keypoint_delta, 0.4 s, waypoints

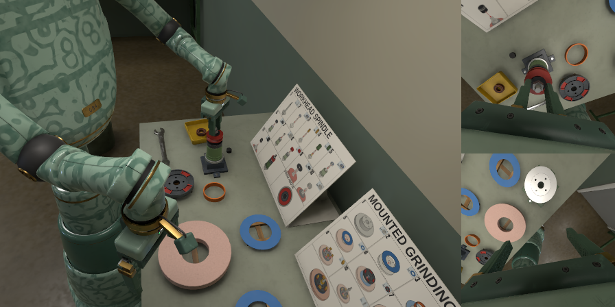R -109 532 297, 0 100 0, -39 0 -92, 110. L -17 639 837, -1 100 0, -44 0 -90, 28. Base. Camera 811, 4 67 75, 100 -6 0

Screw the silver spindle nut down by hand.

R500500500 L500499500544501501457500500 B500500500
